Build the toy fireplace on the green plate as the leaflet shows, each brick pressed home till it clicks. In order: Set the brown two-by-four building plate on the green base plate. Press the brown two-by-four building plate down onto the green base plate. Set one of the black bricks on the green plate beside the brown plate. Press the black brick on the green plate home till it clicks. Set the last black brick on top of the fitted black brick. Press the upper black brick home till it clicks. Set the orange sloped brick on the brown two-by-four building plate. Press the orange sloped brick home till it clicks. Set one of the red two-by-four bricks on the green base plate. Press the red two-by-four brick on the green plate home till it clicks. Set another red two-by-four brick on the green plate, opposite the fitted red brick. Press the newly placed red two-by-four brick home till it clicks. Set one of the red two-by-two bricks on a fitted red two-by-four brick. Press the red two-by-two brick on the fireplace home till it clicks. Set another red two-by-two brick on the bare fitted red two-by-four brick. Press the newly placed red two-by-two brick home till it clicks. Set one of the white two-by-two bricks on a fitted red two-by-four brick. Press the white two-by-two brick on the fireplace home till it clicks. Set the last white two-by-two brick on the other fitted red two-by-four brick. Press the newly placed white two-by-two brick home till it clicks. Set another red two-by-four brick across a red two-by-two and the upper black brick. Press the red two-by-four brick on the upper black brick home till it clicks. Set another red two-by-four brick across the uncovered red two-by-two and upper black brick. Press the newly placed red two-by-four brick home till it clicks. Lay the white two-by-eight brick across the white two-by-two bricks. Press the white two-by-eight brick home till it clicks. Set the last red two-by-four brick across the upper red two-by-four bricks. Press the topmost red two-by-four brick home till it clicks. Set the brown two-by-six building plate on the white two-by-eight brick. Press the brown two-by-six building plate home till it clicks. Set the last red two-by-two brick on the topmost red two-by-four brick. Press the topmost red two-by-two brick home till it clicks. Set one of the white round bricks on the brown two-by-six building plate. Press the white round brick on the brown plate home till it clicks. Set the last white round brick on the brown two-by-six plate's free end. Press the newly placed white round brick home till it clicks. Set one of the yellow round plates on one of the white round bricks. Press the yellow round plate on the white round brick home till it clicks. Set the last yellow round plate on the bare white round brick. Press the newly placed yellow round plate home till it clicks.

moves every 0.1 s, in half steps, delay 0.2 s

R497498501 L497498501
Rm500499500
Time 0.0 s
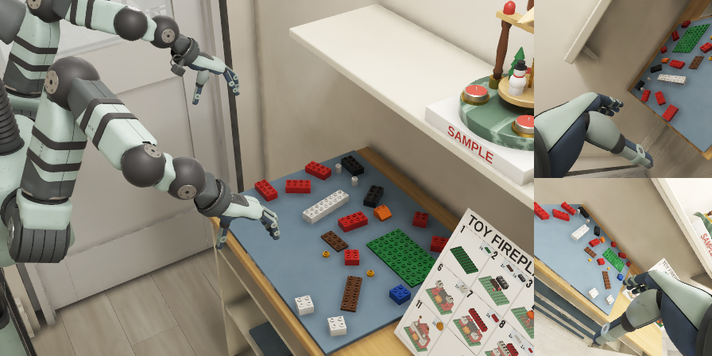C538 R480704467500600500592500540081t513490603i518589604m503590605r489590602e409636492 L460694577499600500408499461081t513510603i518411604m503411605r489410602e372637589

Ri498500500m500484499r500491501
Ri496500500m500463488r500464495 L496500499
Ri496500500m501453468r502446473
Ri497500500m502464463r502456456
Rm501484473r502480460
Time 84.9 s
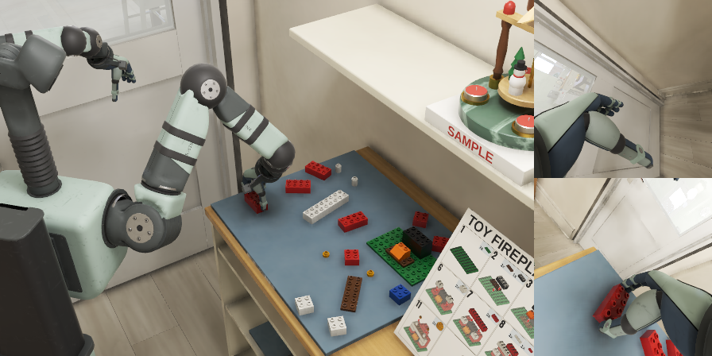C538 R480760564500600500447500585060t513503604i520576606m505575605r492534556e460660529 L394711621500600499473499404081t513510603i518411604m503411605r489410602e330654559

Rt500518500i499498502m500491499
Rt500520499i499493501m500490498r500500497
Ri500494501m500487499
R500492498i500495500m500486498r500500498
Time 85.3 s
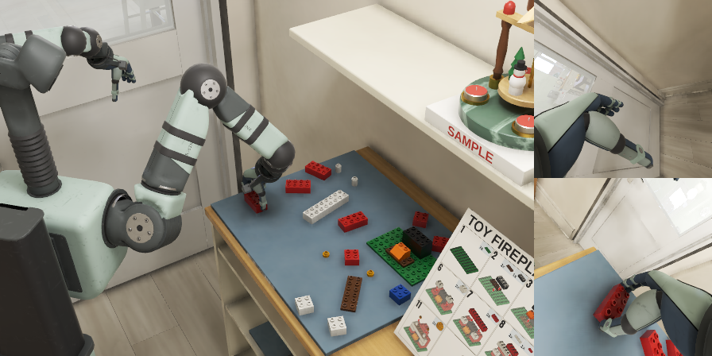C538 R480760564500600500447500585060t514505605i519578607m505576605r492534554e460660529 L394711621500600499473499404081t513510603i518411604m503411605r489410602e330654559

R506484496500504500500r500500498
R526472486500516500500r500500498
R552464474500532500500
R582460459502548500500r500500498
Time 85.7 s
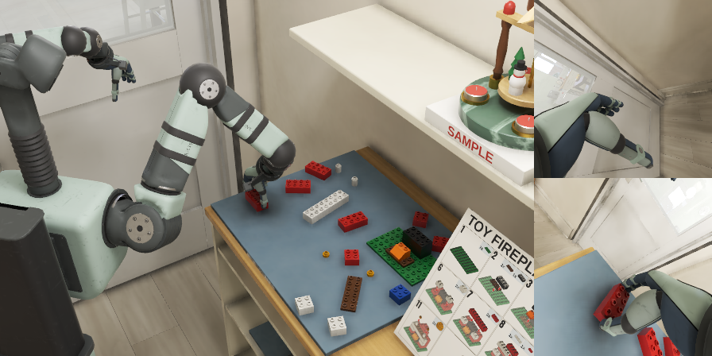C538 R481758564500600500449500586059t514505605i519577607m505576605r492534551e459660528 L394711621500600499473499404081t513510603i518411604m503411605r489410602e330654559

R604460449500558498500
R616470445500564498500e520498470
R618480445500568500500r500501498e524510494
R618490445500568500500e528516496
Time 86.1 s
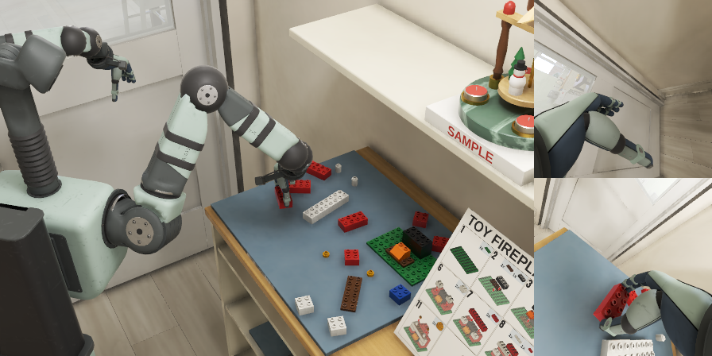C538 R501750554500600500484500599059t514505605i519577606m505576605r492534549e462656518 L394711621500600499473499404081t513510603i518411604m503411605r489410602e330654559

R618494445500568498500e532514488
R618496443500568498500e534516486
R618496443500566498500r500501499
R616504443500566498500
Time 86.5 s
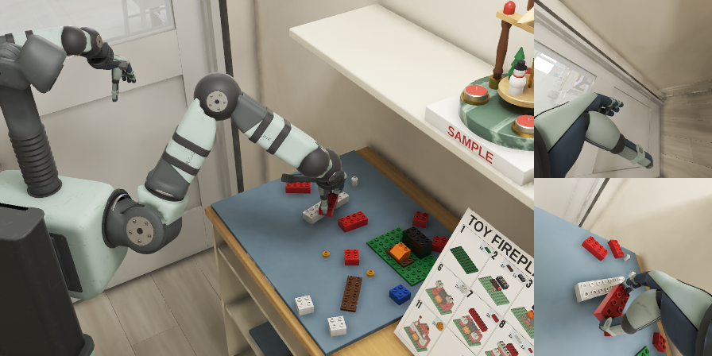C538 R527748543499600500535500594059t514505605i519577606m505576605r492535548e468659516 L394711621500600499473499404081t513510603i518411604m503411605r489410602e330654559

R614514445500566498500
R598524453500556498500
R578532463500544498500
R548530478500528498500
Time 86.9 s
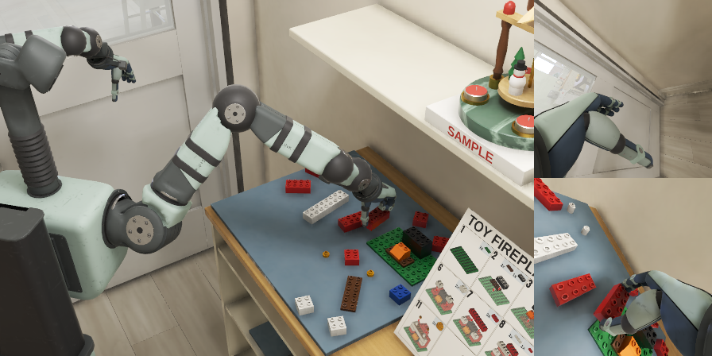C538 R550750532499600500572501570059t514505605i519577606m505576605r492535547e476664513 L394711621500600499473499404081t513510603i518411604m503411605r489410602e330654559

R520522490500514498500
R502510496
R496502498
hold
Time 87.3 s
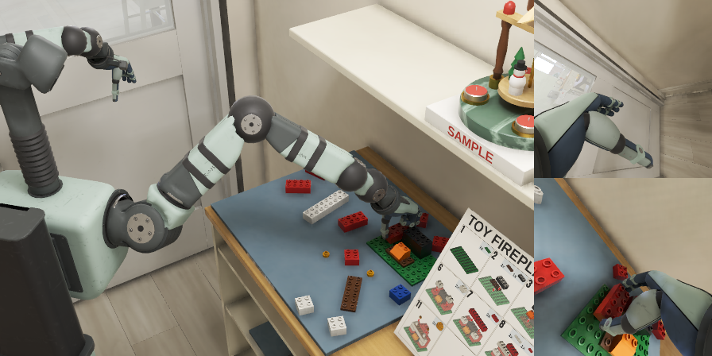C538 R562757526500600500586500550059t514505605i519577606m505576605r492536547e483670513 L394711621500600499473499404081t513510603i518411604m503411605r489410602e330654559

hold
R496502498498496498500
R494502496496494498500
R496502496
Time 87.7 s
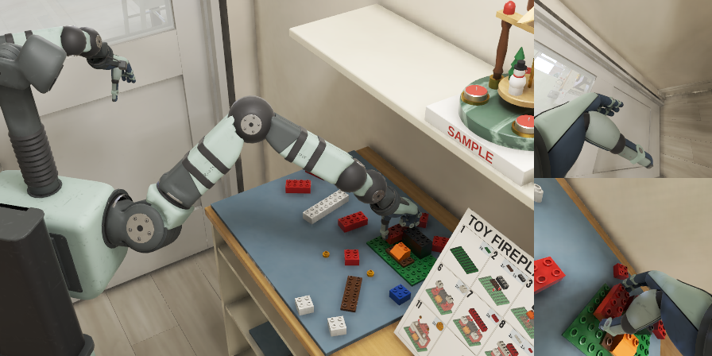C538 R562757526500600500586500551059t514505605i519577606m505576605r492536547e483671513 L394711621500600499473499404081t513510603i518411604m503411605r489410602e330654559

R500502498498498500500
R502502498
R500502498
R498504498t498518498r500501500
